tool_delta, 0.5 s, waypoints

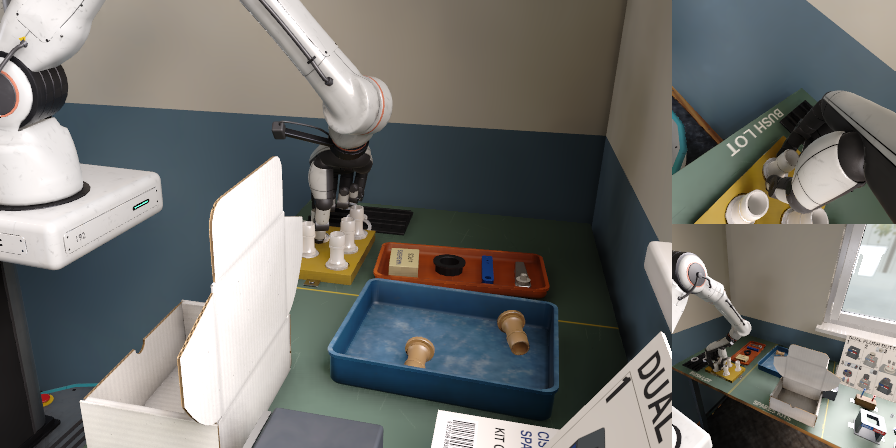R -28 437 1107, -12 99 2, -7 -3 100, 10, tips 22 43 176, 22 88 178, 9 61 105, -14 57 93, -30 56 84. Base. Camera 478, 0 36 93, 100 0 0

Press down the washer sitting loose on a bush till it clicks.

R499499524500500500490t499504500i500498500m500500494r499501494l500501495
